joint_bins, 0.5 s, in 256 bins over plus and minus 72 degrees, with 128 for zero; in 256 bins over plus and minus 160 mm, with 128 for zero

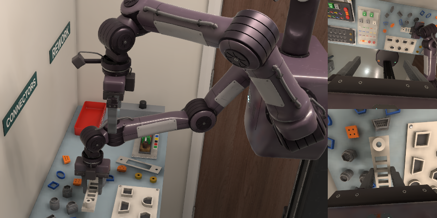R joints 33 -6 -11 51 -17 -84 -59, 597 -93 67, 0 0 -100, -100 3 0, 40. L joints 147 19 -133 89 -75 53 146, 507 156 522, 0 0 -100, 0 -100 0, 110. Torso joints 929. Base. Camera 422 1161 1138, -3 -86 -51, -100 -1 7

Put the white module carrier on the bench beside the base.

115 138 150 153 114 116 119 69 128 128 128 128 128 128 128 255 128 128 128 128
